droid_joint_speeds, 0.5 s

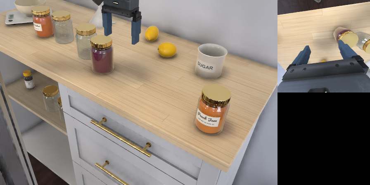R joints 18 98 91 89 82 89 122, 603 -516 167, 0 0 -100, 75 66 0, 94. Torso joints 366. Camera -153 -339 524, 76 -24 -60, -28 -96 3

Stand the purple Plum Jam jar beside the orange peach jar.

[-0.27, -0.04, 0.03, -0.01, 0.04, -0.03, 0.17, 0.00, 0.000]
